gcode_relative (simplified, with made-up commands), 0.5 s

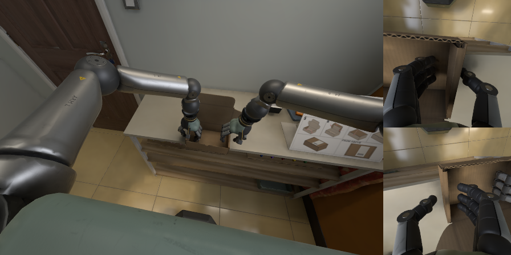R 537 -109 868, 7 21 -98, 3 98 21, 41, tips 0 -30 145, 23 29 147, 0 29 146, -23 29 147. L 549 95 821, 1 2 -100, 2 100 2, 45, tips 0 32 145, 23 -31 146, 0 -31 146, -23 -30 146. Base. Head 10 52. Camera 128 12 1446, 60 11 -79, 17 -99 0

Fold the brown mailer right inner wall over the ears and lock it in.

T1 G91 G1 X4.3 Y24.4 Z32.2 A24.3 B-0.7 C1.5 S44.9
T2 G91 G1 X0.0 Y-0.4 Z0.1 A0.0 B0.0 C0.0 S43.2
